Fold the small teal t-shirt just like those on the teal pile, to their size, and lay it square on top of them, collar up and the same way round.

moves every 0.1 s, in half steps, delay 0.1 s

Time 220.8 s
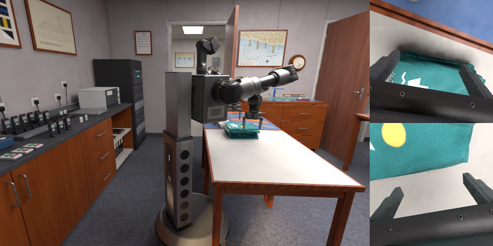C516 R628604578500600506600500504110e650505526 L609602642501600495600500505110e566505679

R499532504e502522508 L499530496
R500516506 L500516494
R499506511 L500506492
R499500513500500502500 L501500489
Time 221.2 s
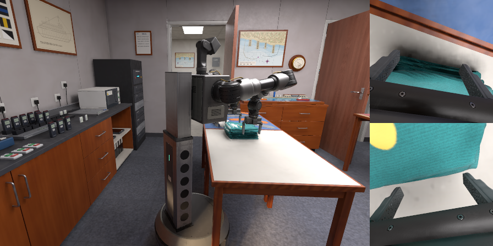C516 R628612579500600506600499504110e650511528 L609610641500600495600500505110e568510679

R497500513 L501500487
R499500513 L501500487
R500500515 L501500487
R500498515 L499500488
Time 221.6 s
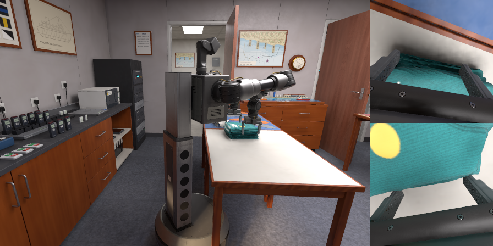C516 R627612582499600506600500504110e650511530 L609610639501600495600500505110e569510678

R499500513 L499500490
R499500511 L500498492
hold
hold
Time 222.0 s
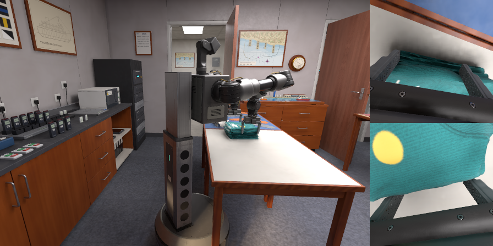C516 R627612584500600506600500504110e649512532 L609610637501600495600500505110e570510677

hold
hold
R500498494 L498500509
R502496485501500498500 L498500515
R501490479 L499492519
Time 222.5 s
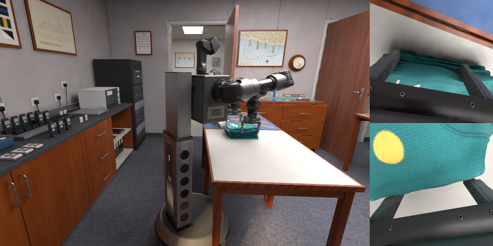C516 R627612584500600506600500504110e649511532 L609610637501600495600500505110e570510677

R501480479 L500480516
R500460484 L499460513e486464503
R499440490 L500440508
R496424499499500496500 L502422501499500496500
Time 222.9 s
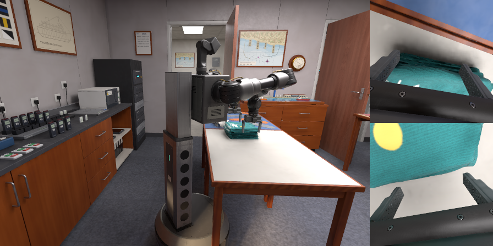C516 R628607580501600507600499504110e650508527 L609605640501600495600500505110e567507679

R491414506500500492500e478428504 L505414495500500492500
R486410516501500489500e468420512 L509410487501500489500
R484408525501500487500 L513408480501500487500
R481410530498502486500 L518410473500500485500
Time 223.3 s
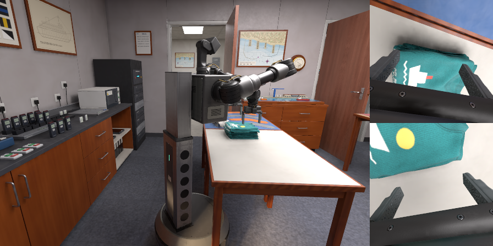C516 R626589581506600507600494504110e646493527 L610588640506600495600494505110e562495679

R480412534500502485500 L521412468500498485500
R480420536500500485500 L520420466500498485500
R483432531500500485500 L516432467501500487500
R490460519 L509460479
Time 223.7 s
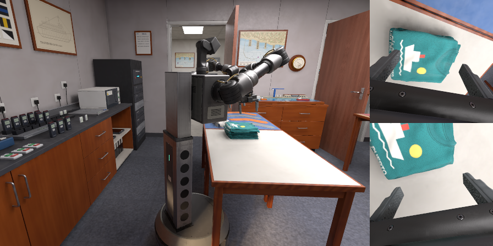C516 R622571588516598507599483503110e636478533 L614569633517598496598483506110e559484676

R498486507 L504486493500500498500
hold
hold
L500500500
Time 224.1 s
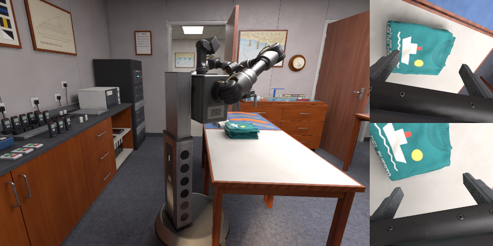C516 R621565591520598507598480503110e632475535 L616564630520598496598480505110e558481674

hold
hold
R498500500 L500498500
hold
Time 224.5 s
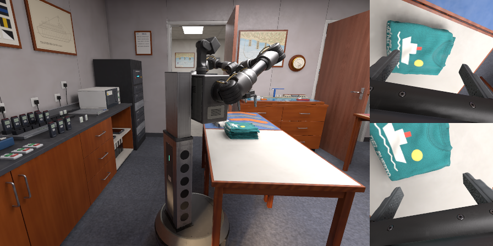C516 R621565591520598507598480503110e632475535 L615564630520598496598480505110e558481674

hold
R500498500
hold
hold
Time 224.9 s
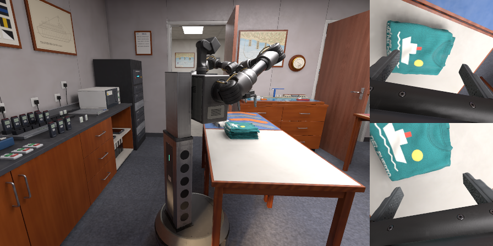C516 R620565591520598507598480503110e632475535 L616563631520598496598480505110e558481674

hold
hold
hold
hold
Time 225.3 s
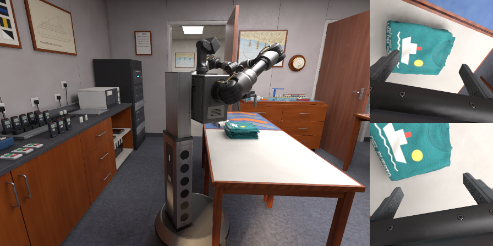C516 R621565591520598507598480503110e632475535 L616563631520598496598480505110e558481674

hold
hold
hold
hold
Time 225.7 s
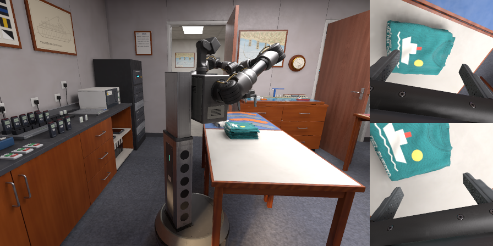C516 R620565591520598507598480503110e632475535 L616563631520598496598480505110e558481674

done
